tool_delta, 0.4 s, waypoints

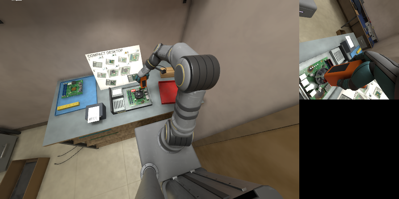R -46 505 444, -8 98 19, -90 1 -44, 36, tips 15 14 105, 19 63 105, 4 63 105. Base. Camera 743, 0 86 50, 100 0 0

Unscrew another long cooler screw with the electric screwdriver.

R445491518501500500485t501527493i499483496m500491498 B500500500
